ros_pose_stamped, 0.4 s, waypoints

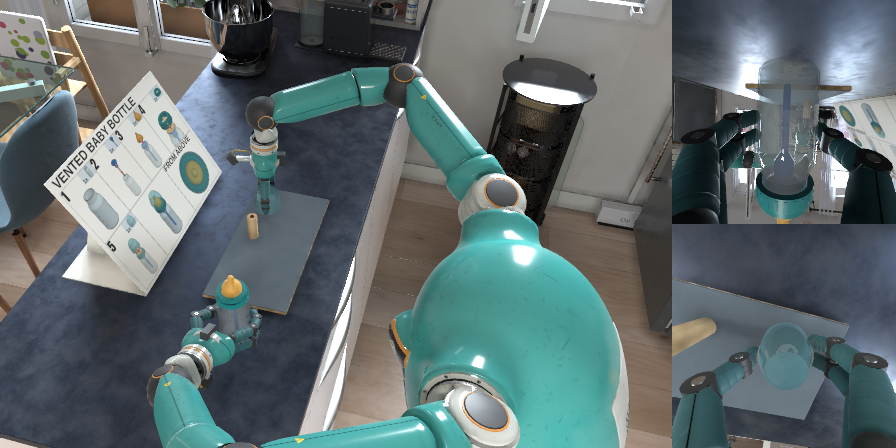R 567 -300 39, 1 0 -100, 38 -93 0, 50, tips 0 -33 145, 12 33 146, -12 35 146. L 478 54 66, 0 -94 -34, 100 0 1, 55, tips 0 39 145, 12 -33 146, -12 -32 146. Base. Camera 106 693 995, 20 -70 -69, -95 -32 4
right_pose: {position: {x: 0.5675, y: -0.3002, z: 0.0388}, orientation: {x: -0.981, y: -0.192, z: -0.004, w: 0.001}}
right_gripper: {position: 0.0501}
right_thumb: {thumb_x: 0.0000, thumb_y: -0.0333, thumb_z: 0.1445}
right_index: {index_x: 0.0115, index_y: 0.0333, index_z: 0.1457}
right_middle: {middle_x: -0.0115, middle_y: 0.0346, middle_z: 0.1462}
left_pose: {position: {x: 0.4777, y: 0.0544, z: 0.0661}, orientation: {x: 0.581, y: 0.576, z: -0.404, w: 0.409}}
left_gripper: {position: 0.0552}
left_thumb: {thumb_x: 0.0000, thumb_y: 0.0395, thumb_z: 0.1452}
left_index: {index_x: 0.0115, index_y: -0.0334, index_z: 0.1460}
left_middle: {middle_x: -0.0115, middle_y: -0.0322, middle_z: 0.1464}
base: {forward: 0.0000, left: 0.0000, turn_left: 0.000}

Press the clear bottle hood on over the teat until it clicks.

right_pose: {position: {x: 0.5610, y: -0.2766, z: 0.0995}, orientation: {x: -0.981, y: -0.192, z: -0.005, w: 0.001}}
right_gripper: {position: 0.0340}
right_thumb: {thumb_x: 0.0000, thumb_y: -0.0100, thumb_z: 0.1377}
right_index: {index_x: 0.0115, index_y: 0.0145, index_z: 0.1418}
right_middle: {middle_x: -0.0115, middle_y: 0.0139, middle_z: 0.1413}
left_pose: {position: {x: 0.4777, y: 0.0547, z: 0.0662}, orientation: {x: 0.581, y: 0.576, z: -0.404, w: 0.409}}
left_gripper: {position: 0.0403}
left_thumb: {thumb_x: 0.0000, thumb_y: 0.0069, thumb_z: 0.1369}
left_index: {index_x: 0.0115, index_y: -0.0072, index_z: 0.1384}
left_middle: {middle_x: -0.0115, middle_y: -0.0068, middle_z: 0.1386}
base: {forward: -0.0001, left: 0.0000, turn_left: 0.000}
